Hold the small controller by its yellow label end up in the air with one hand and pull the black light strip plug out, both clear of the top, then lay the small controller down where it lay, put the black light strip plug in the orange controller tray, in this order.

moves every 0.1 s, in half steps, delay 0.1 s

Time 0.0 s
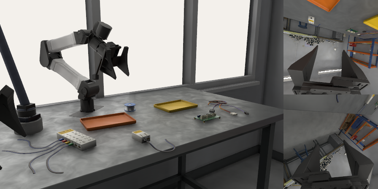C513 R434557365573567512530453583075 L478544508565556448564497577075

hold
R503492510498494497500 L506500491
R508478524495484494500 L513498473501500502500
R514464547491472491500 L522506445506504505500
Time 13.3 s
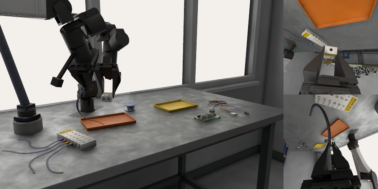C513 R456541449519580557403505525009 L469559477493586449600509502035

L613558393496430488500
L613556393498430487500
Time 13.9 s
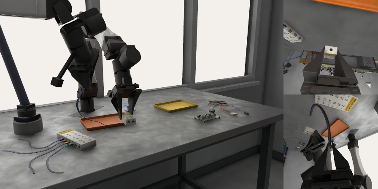C513 R456541449519580557403505525009 L487574460516588455591505542035

L543578464500466493500
L523572481499478496500
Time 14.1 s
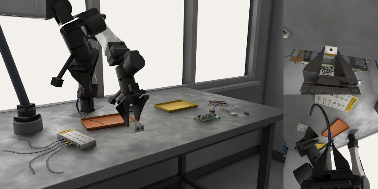C513 R456541449519580557403505525009 L492580456522588458586504552035

L513558488
L505546494
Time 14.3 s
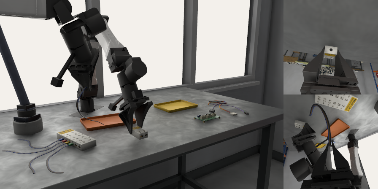C513 R456541449519580557403505525009 L493584455524588459583503556035

hold
hold
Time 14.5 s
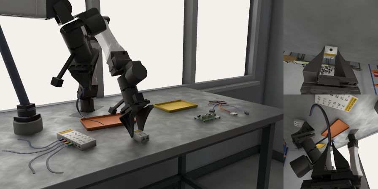C513 R456541449519580557403505525009 L494586455526587458582503557035

hold
L495526504504498502528
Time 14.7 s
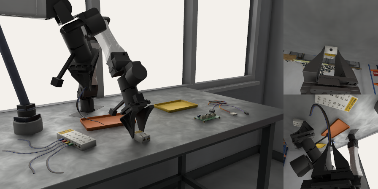C513 R456541449519580557403505525009 L494586454527587457582503557035

hold
hold
